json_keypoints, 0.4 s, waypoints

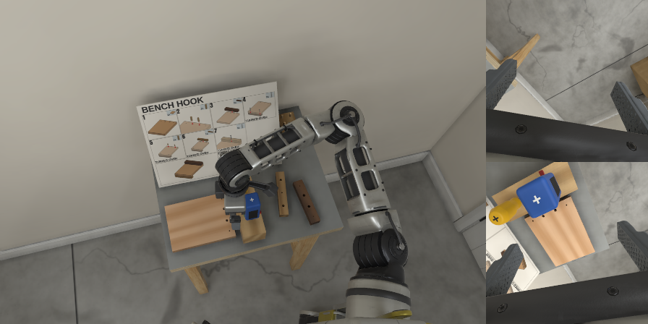R 390 -301 276, 0 0 -100, -23 97 0, 110. L 409 59 282, 0 0 -100, 37 93 0, 110. Base. Camera 298 54 1253, 9 -44 -90, -98 -19 0
{"right": {"points": [389.6, -300.6, 396.3, 404.5, -364.1, 276.4, 375.0, -237.5, 276.2]}, "left": {"points": [408.7, 59.4, 402.2, 432.6, 119.7, 282.1, 385.0, -1.3, 282.2]}, "base": [0.0, 0.0, 0.000]}

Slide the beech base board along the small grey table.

{"right": {"points": [389.4, -301.1, 395.9, 404.3, -364.5, 276.0, 374.9, -237.9, 275.9]}, "left": {"points": [408.4, 58.4, 402.3, 432.4, 118.6, 282.2, 385.1, -2.5, 282.4]}, "base": [46.7, -5.6, -0.233]}
